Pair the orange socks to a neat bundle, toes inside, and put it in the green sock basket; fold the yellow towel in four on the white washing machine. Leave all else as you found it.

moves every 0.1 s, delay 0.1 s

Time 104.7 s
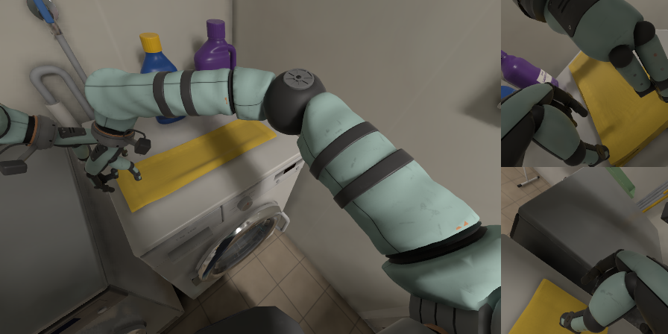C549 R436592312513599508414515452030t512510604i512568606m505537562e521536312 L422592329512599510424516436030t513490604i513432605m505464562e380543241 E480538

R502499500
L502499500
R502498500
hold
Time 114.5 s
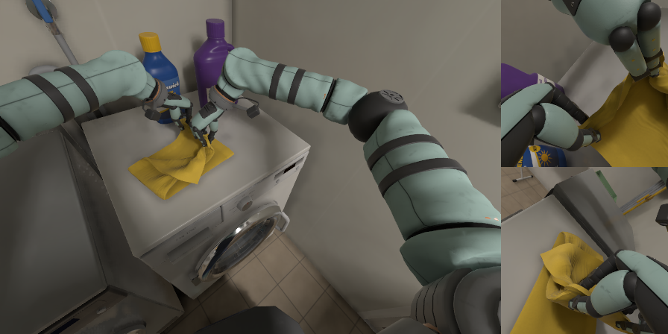C549 R477590347494599509413499451000t512530605i515544606m505538553e562547321 L460590363495600507432502427000t513470605i514456605m505462553e418543276 E480538

R511517507499500500500 L509518507500499502500
R508516506 L506516505
R506513504t502516494 L505512503500500501500
R504506502500500500500t502509497i500491497m500500502 L503506502500500501500t500492497i501506497m500500502
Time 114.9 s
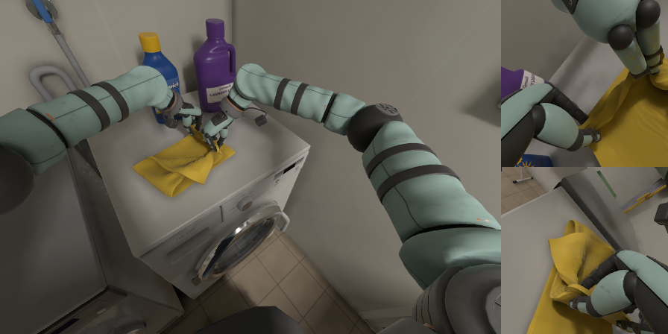C549 R482599351493600507413497451000t512530605i515544606m505538553e564553321 L464599368493600505433499426000t513470605i514456605m505462553e428548279 E480538

R503499501t501496499i498507500m500499506 L502499500t500504499i500492500m500501506
R502496501t501487500i497518500 L502496499t500513500i499483500m500501507
R502496500t502486500i498522500m500500505 L501496499t500515500i499482500m500500504
Rt501489500i499517497m500500504 Lm500500502
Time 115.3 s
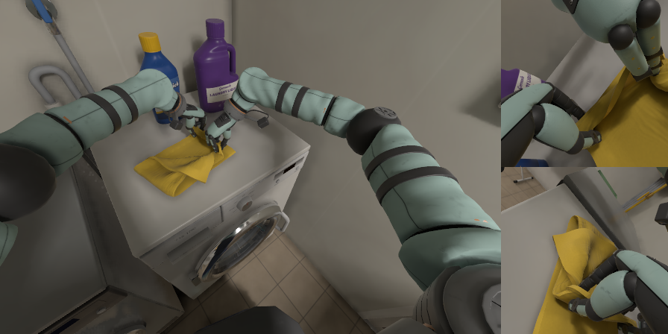C549 R484600353493600506413497451004t512526605i514549607m505537558e565554321 L465600369492600505433498426005t513474604i514449605m505463558e432550280 E480538

R500498499i500507498 Lt500505500i500495500m500500502
R499498499t500499500i500500499m500500502 Lt500501500m500500503
Ri500498501 Li500501500m500500502
hold
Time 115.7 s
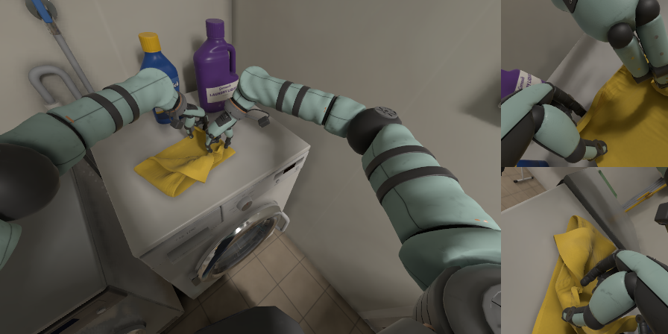C549 R484600353493600506413497451022t513516605i513563605m505537562e565553321 L465600369492600505433499426022t513484605i513437606m505463562e433549280 E480538

hold
R499498498 L499497497
R498498498 L498497496
hold
hold
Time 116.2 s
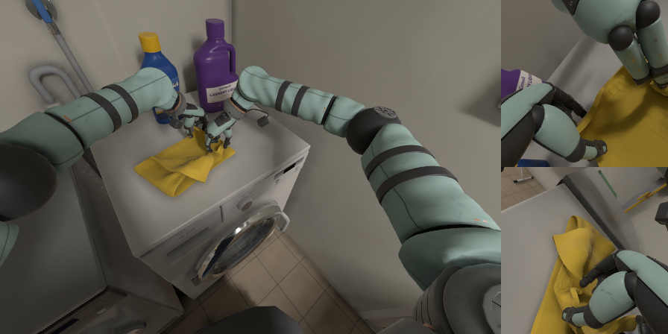C549 R483600353493600506413497451021t513516605i513562606m505537562e564553321 L465600369492600505433499426021t513484605i513438606m505463562e432549280 E480538

R506499502 L501498499503500499500
R512499505e502499500 L505498501506500497500
R515499507e504499500 L508497504508500495500
R517498508e505500499 L510497506510500494500
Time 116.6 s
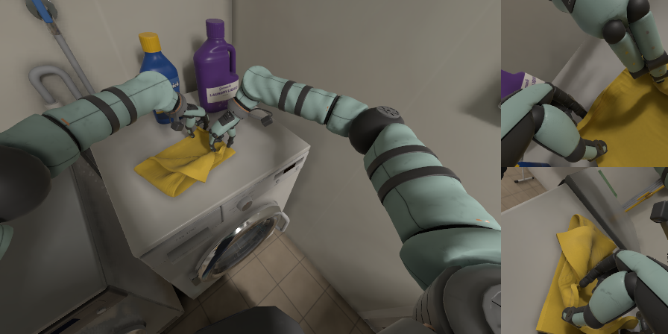C549 R487600355493600506413497451021t513516605i513562606m505537562e566553321 L467600370495599511433505426021t513484605i513438606m505463562e430550280 E480538

R516495508 L510497506511500494500
R515489507 L509495505510500495500
R509481503 L508490504508500495500
R503473500t500498500i500502500 L507483502507500496500
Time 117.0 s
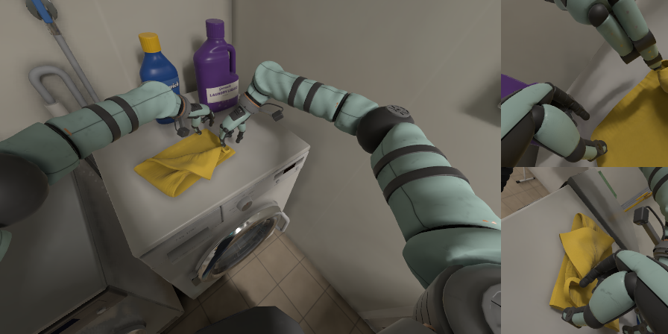C549 R493597359493600506413497451021t513516605i513562606m505537562e569552320 L471598375503597525434521428021t513484605i513438606m505463562e428552279 E480538

R496472493 L500476497e494489499
R491475486500502500500 L494470491e488482497
R491483487500508500500 L489470485e480480494
R494493490499514501500 L487473479
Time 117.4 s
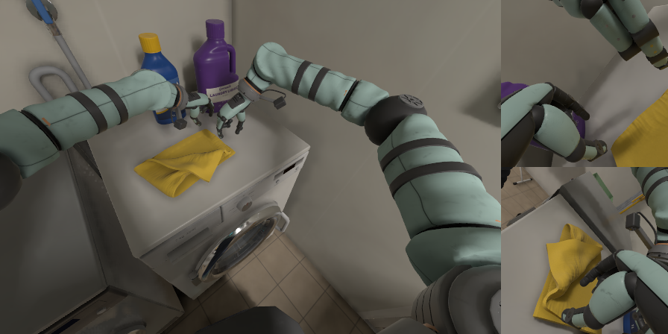C549 R492587356493600507411497454023t513514605i513564606m505537562e570547320 L471588374505595530434526429021t513484605i513438606m505463562e424547278 E480538

R494498491498516501500 L486480476497496499500
R494499490498518500500 L485486473494491499500
R493500487499518500500 L481488465493489499500
R491500485499518501500e506489498 L477487458493489500500
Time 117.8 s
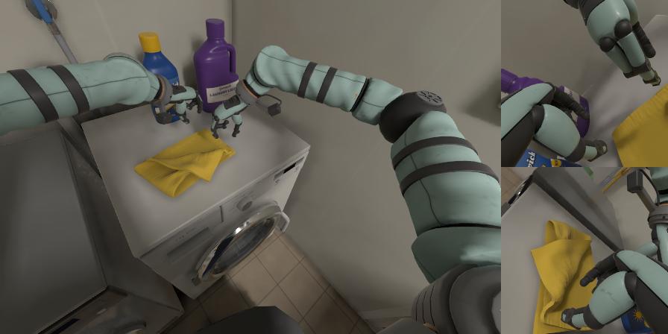C549 R490586353494600506403496474024t513514605i513564606m505537562e575544319 L465581365504596527440524424021t513484605i513438606m505463562e412536273 E480538

R490500484499518501500 L476486456493489500500
R490500483499518500500 L476486456492488499500e478471473
R490500484499518500500 L475486457492488500500e481473471
R490501484498518501500 L475486457492489500500e481477469
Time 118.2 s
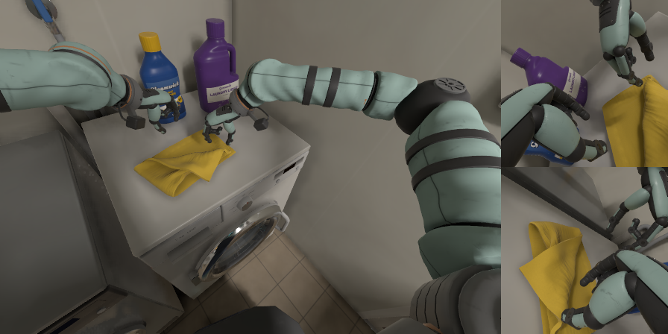C549 R485587346496600506400495505024t513514605i513564606m505537562e578538318 L454575345501599516456515411021t513484605i513438606m505463562e401521260 E480538

R490501484498518501500 L476487456492489500500
R490501484499518500500 L477488457492489500500
R490500484499518500500 L478487461493490500500
R490500484498518501500 L480488465494491500500
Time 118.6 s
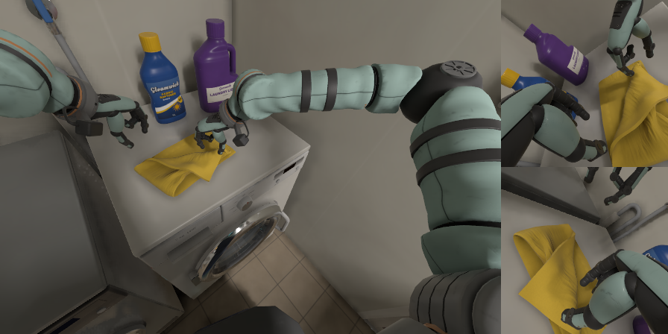C549 R481588340496600505404495529024t513514605i513564606m505537562e576532317 L445571328500600508470507405021t513484605i513438606m505463562e392512246 E480538

R490500484498518501500 L485491473495493500500
R491500484499518501500 L490493481496495500500
R492501486499517501500 L495496490
R492500488499515501500
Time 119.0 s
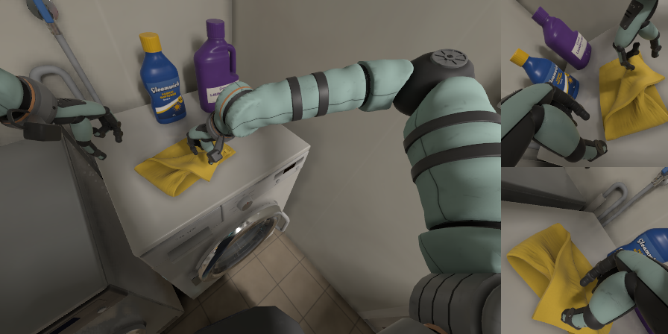C549 R477589333496600504416495554024t513514605i513564606m505537562e571529318 L438567316501600501480501402021t513484605i513438606m505463562e388509235 E480538

R494500490499512500500
R496499492499508500500
R499499496500504500500
R500499498
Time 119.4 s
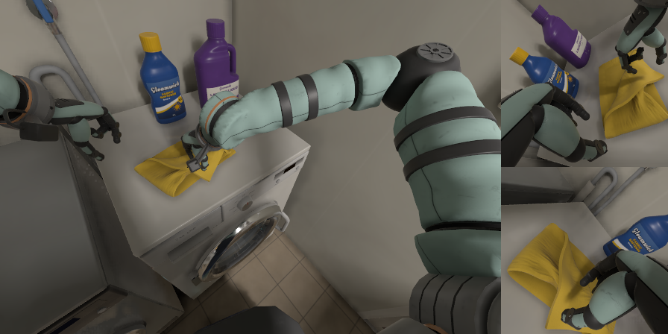C549 R474589329496600503427495568024t513514605i513564606m505537562e565527319 L438567315500600500481500402021t513484605i513438606m505463562e388509235 E480538

L501498499
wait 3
R502499499 L501499500
hold
L501499500
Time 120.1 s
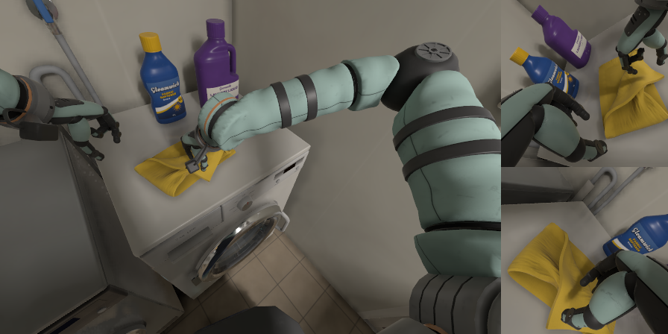C549 R474589329497600504427495569024t513514605i513564606m505537562e565527319 L438567316500600500481500402021t513484605i513438606m505463562e388509235 E480538

hold
hold
R507495504t500499500i500501500 L507502500502499500500t500498500i500502500
R515492509499500500500t500494500i500506500 L513506502505498499500t500495499i500505499
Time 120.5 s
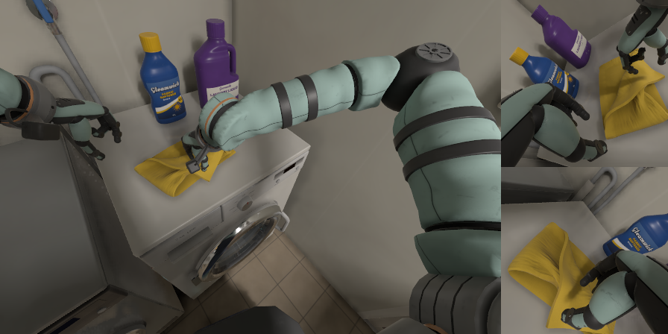C549 R474589329497600504427495569024t513514605i513564606m505537562e565527319 L438567316500600501481501402021t513484605i513438606m505463562e388509235 E480538

R523488514 L520511504509498499500t500498500i500501500
R529485518 L525515505511497499500
R535482522499501499500 L531519506513497499500
R538481524 L534522507516497499500
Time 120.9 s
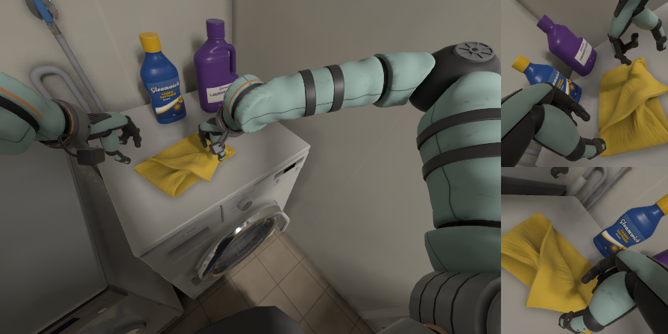C549 R483585335497600503427496569031t513509605i513570606m505537562e575526317 L445572318501599512484512402018t513482604i513440605m505463562e390510240 E480538

R539480525499500499500 L536522508517497498500
R539480525 L536522508517496497500
R539479525499500498500e523494486 L535522508517496497500
R538480525 L534522507517497497500
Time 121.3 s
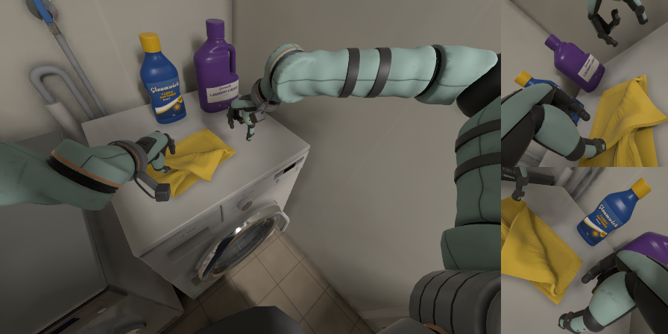C549 R502576348498600501428498569032t513509605i513570606m505537562e589524310 L462584323502593538491538408018t513482605i513439606m505463562e395521255 E480538

R535481522 L531520506515497498500e524538531
R531483519500500499500 L527517506513497498500e524534525
R524486515 L522513504510498499500e520529518
R516491510 L515509502507498499500e513522511
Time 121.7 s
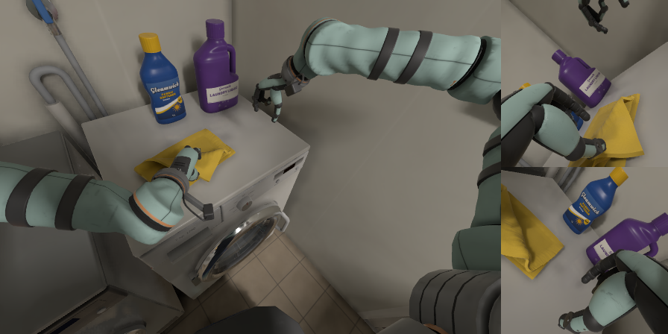C549 R517569358499600500428499569032t513509605i513570606m505537562e597522305 L475592327502583556496556417018t513482605i513439606m505463562e405537269 E480538

R508494504 L506504500504499499500e507511505
hold
hold
L499498499
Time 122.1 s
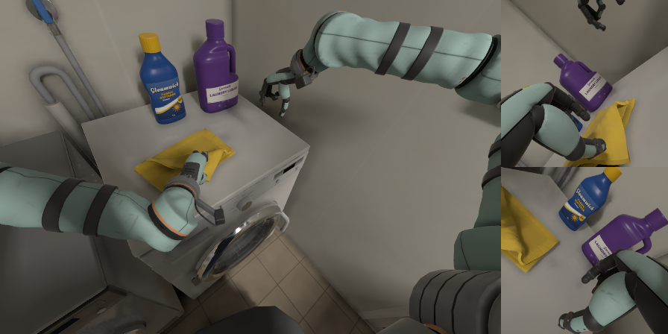C549 R520567360499600500428500569032t513509605i513570606m505537562e599522303 L478594328502580560497560420018t513482605i513439606m505463562e409543272 E480538

R499499499
hold
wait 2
L498498499
hold
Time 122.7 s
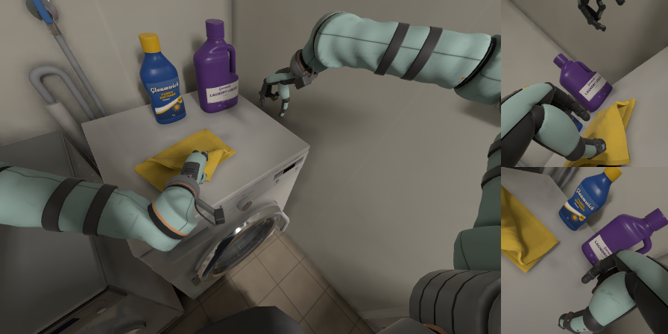C549 R520568360500600500428500569032t513509605i513570606m505537562e599522303 L478594328502580560497560420018t513482605i513439606m505463562e409543272 E480538

hold
hold
L500500499498498500500t500506500i500495500
L500501500495497500500t500507500i500493500
L500502502491495499500
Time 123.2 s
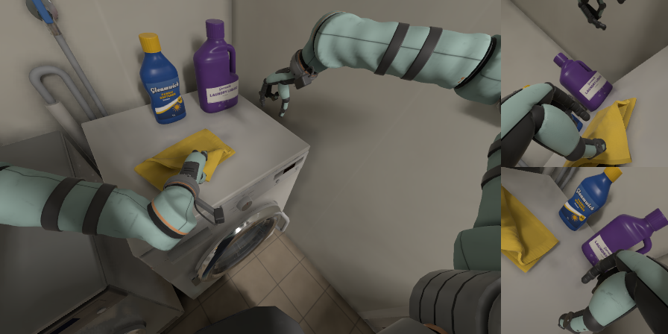C549 R520567360500600500428500569032t513509605i513570606m505537562e599522304 L478594328502581559498559419020t513483605i513438606m505463562e409543272 E480538

L500503503488493499500
L501504503486491499500
L500505504485491499500e513492506
L500505504485491499500
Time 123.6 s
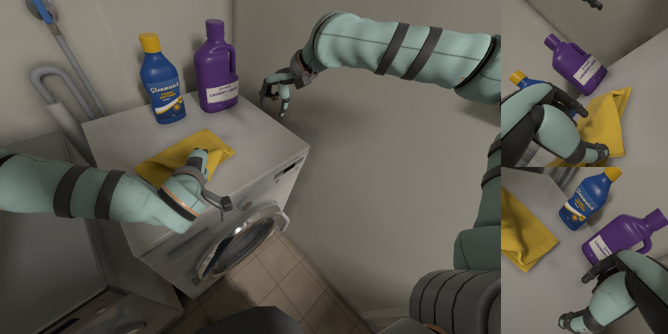C549 R520567360500600500428500569032t513509605i513570606m505537562e599522304 L478597330497590544507544411028t513488605i513432605m505463562e412542274 E480538

L500505503486492499500
L500507501490494499500
L499510501495497499500
L499513500498499500500
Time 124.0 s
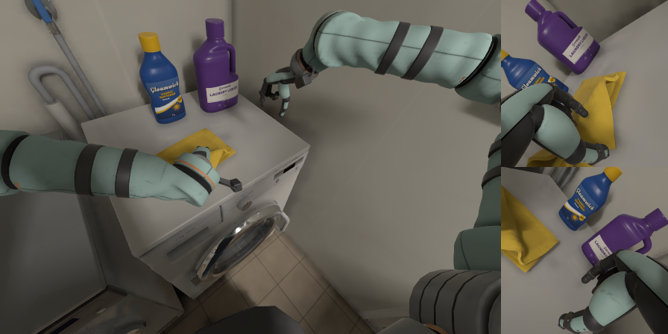C549 R520567360500600500428500569032t513509605i513570606m505537562e599522303 L478600331495597525519526405028t513489605i513432605m505463562e417539275 E480538

L500514499t500496500i500503500
L499509500501500500500t500494500i500505500
L499502501502500500500i500505500
L499500501503500500500t500495500i500505500
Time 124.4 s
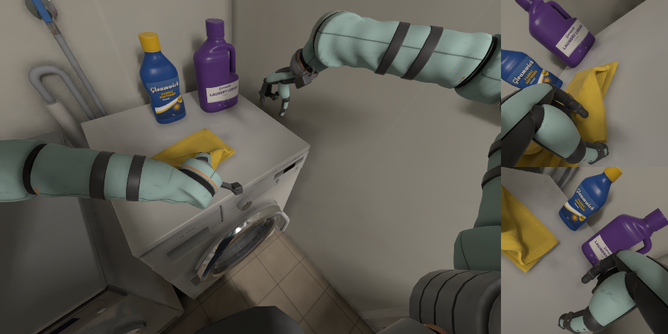C549 R520567360500600500428500569032t513509605i513570606m505537562e599522303 L478606331495597523520524405026t513487605i513433606m505463562e418543276 E480538

L498500501504500501500t500496500i500505500
L498500502505500501500t500496500i500506500
L499500501505500501500t500496500i500506500
L499500501505500501500t500496500i500506500
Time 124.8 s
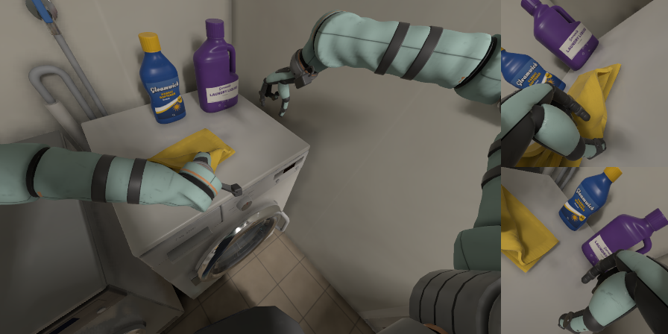C549 R520567360500600500428500569032t513509605i513570606m505537562e599522304 L478606332494596529519529406017t513481605i513440606m505463562e418544276 E480538

L499500502t500496500i500506500e503501501
L498498503497500499500t500496500i500507500e502495500
L498497503490499498500t499496500i500507500
L498496503485500497500t500496500i501507500
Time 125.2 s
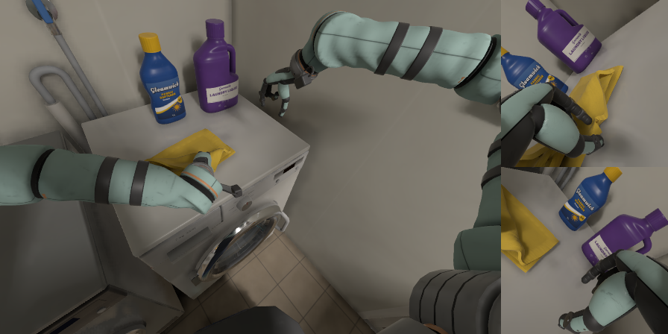C549 R520567360500600500428500569032t513509605i513570606m505537562e599522304 L477606334493595530520531407009t513476605i513446606m505463562e418544277 E480538

L498496504483500496500t500495500i501508499
L498496505482500496500t500495500i501508499
L499496504483500496500t500495500i501507499
L499497503488500497500t500495500i501506499
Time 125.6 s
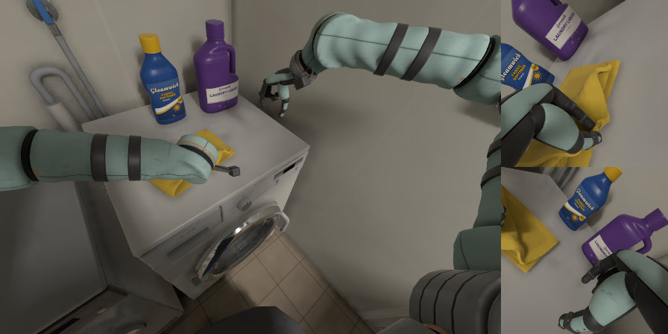C549 R520568360500600500428500569032t513509605i513570606m505537562e599523304 L477605336498600506521506402000t513471605i514454606m505463562e418541276 E480538

L499497502493500498500t500494499i501506498
L499498501496500499500t500492499
L499497500t500494498
L499492500t501490497i502510497m500500498
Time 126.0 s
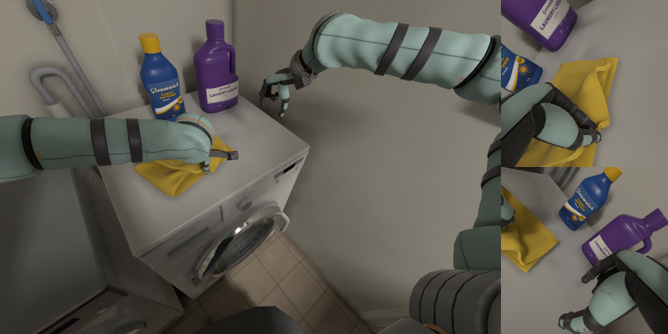C549 R520568360500600500428500569032t513509605i513570606m505537562e599522304 L477605336502600492521492403000t513470605i514456606m505463562e420540277 E480538

L499485500t501486494i502515494m500500497
L499483500503500501500t501485495i502515494
L499483502505500501500m500500497
L498483504508500502500
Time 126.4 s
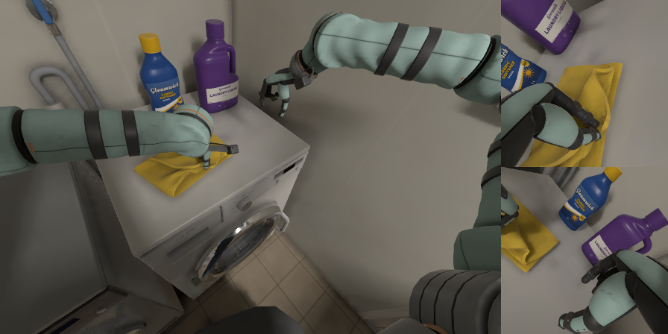C549 R520568360500600500428500569032t513509605i513570606m505537562e599522303 L477600337501600494521494402000t513468605i520458605m505463560e419538276 E480538

L497483505510500502500m500500497
L497485505510500502500
L498489503507500501500m500500497
L499494501
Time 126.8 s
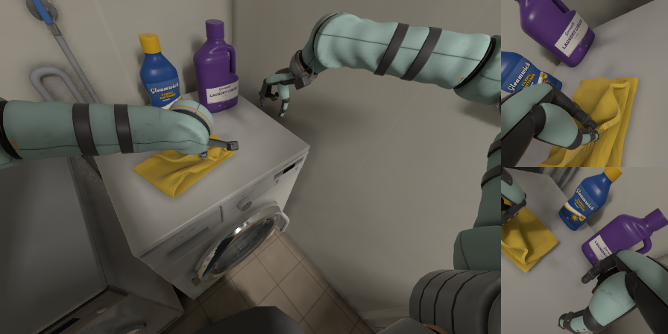C549 R520568360500600500428500569032t513509605i513570606m505537562e599522304 L476593340498600507521507402000t511468605i516457606m505463557e418534276 E480538

L500497500501500500500m500500498
Lm500499498
hold
hold
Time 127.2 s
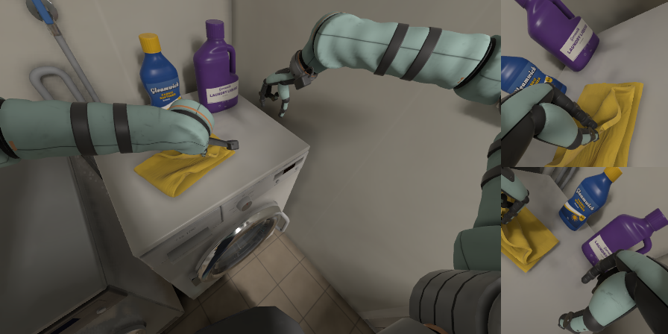C549 R520568360500600500428500569032t513509605i513570606m505537562e599522303 L476592341498599510521510403000t511468605i516457606m505463554e418534275 E480538

hold
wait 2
L498495505502501500500
L497491513503502501500
L496489521504502501500
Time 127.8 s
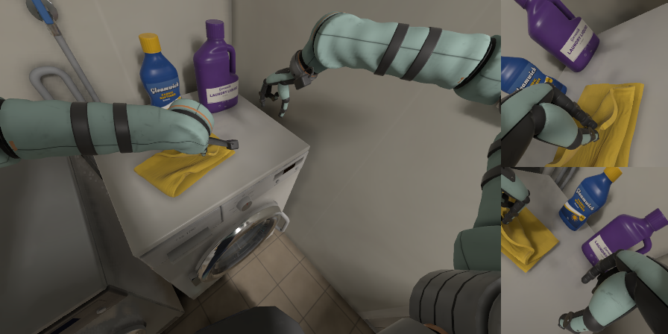C549 R520568360500600500428500569032t513509605i513570606m505537562e599522304 L476592341498599510520510403000t511468605i516457606m505462553e418534275 E480538

L495489527505503500500
L494495530506503501500
L494502531506503501500e511511506
L495508529506503500500
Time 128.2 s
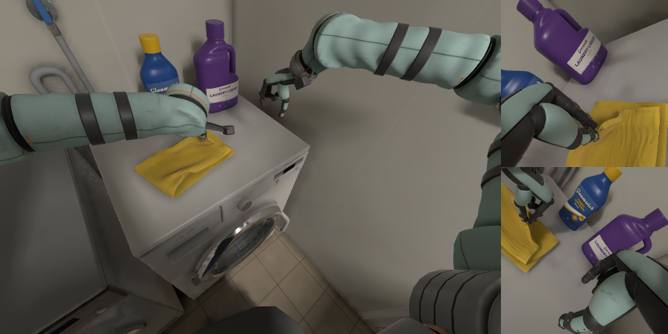C549 R520568360500600500428500569032t513509605i513570606m505537562e599522304 L473588354497598517516517403000t511468605i516457606m505462553e421537277 E480538

L495511527506503501500
L495513524505503501500
L496515521504503500500
L496513517504502500500
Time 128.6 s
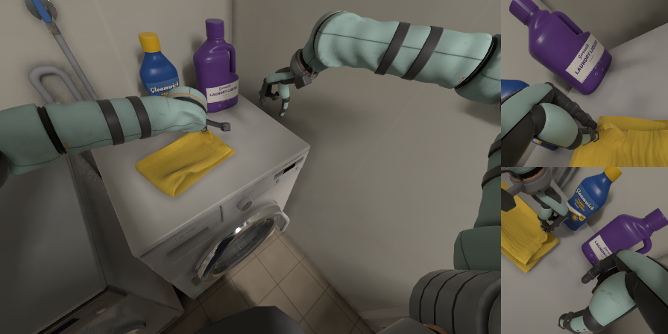C549 R520567360500600500428500569032t513509605i513570606m505537562e599522303 L472592365497597523512524404000t511468605i516457606m505462553e425542279 E480538

L496512514504501500500
L497511512503501500500
L498510509502501500500
L499505505502501500500
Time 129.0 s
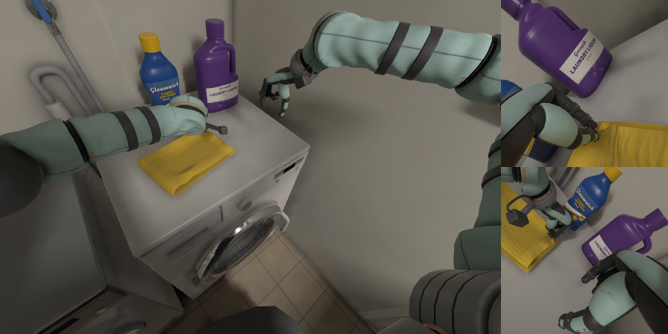C549 R520567360500600500428500569032t513509605i513570606m505537562e599522303 L470599374497596528509528405000t511468605i516458606m505462553e430549280 E480538

hold
hold
L499498498
hold
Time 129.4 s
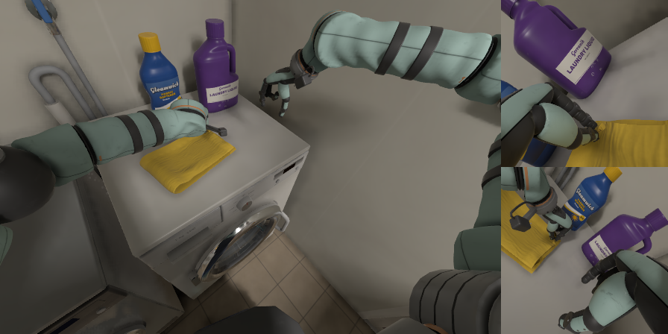C549 R520567360500600500428500569032t513509605i513570606m505537562e599522303 L470601376497595530508530405000t511468605i516457606m505462553e431550280 E480538

hold
L499497499t503489496i500511495
L499495500t502499498i499499499m500501504
L499495500t502511500i497486500m500500506
L500495499t502515500i497482500m500501508
L500495499t502516500i498483499
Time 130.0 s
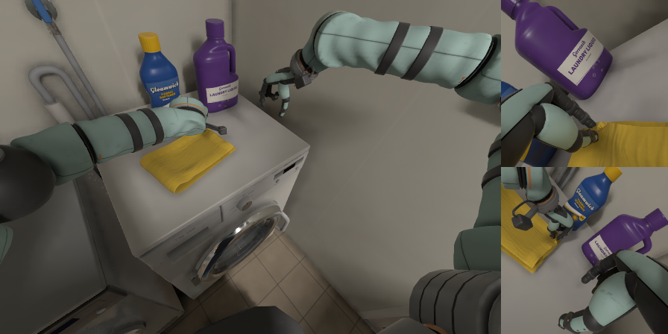C549 R520567360500600500428500569032t513509605i513570606m505537562e599522303 L470600377497595530508530405000t511470604i515453605m505463556e431550280 E480538

L499496499t500508500i499491500m500500502
L499497499i500497500m500500501
hold
Li500501500
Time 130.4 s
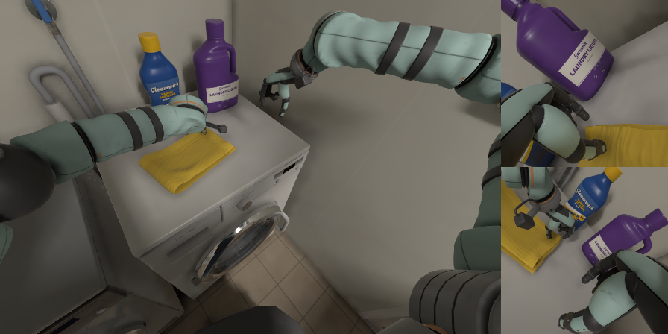C549 R520567360500600500428500569032t513509605i513570606m505537562e599522303 L470599377497595530508530405021t512484604i513438605m505464562e431549280 E480538

hold
hold
hold
L499498497
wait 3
L500489496
